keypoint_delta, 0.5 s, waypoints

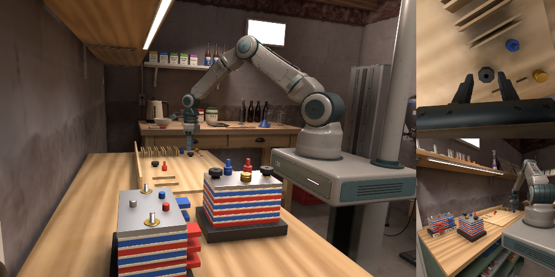R -78 264 1253, 0 100 0, 10 0 99, 42. Base. Camera 1180, 1 17 99, 100 -4 0

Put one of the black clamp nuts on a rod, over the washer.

R505526500501500501501500501 B500500500
